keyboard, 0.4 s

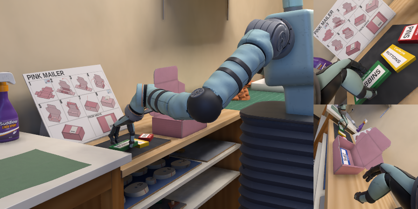R 251 312 1839, -18 98 -2, -98 -18 -12, 40, tips 13 13 105, 18 66 105, 4 66 105. L -114 399 1376, 0 100 0, 86 0 -51, 40, tips 13 -12 105, 18 -65 105, 3 -65 105. Base. Camera 1196, 0 19 98, 100 0 0

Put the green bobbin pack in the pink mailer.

L> d43 r41 w50 x16 thumb 0 -1 0 index 1 3 0 middle 1 4 0
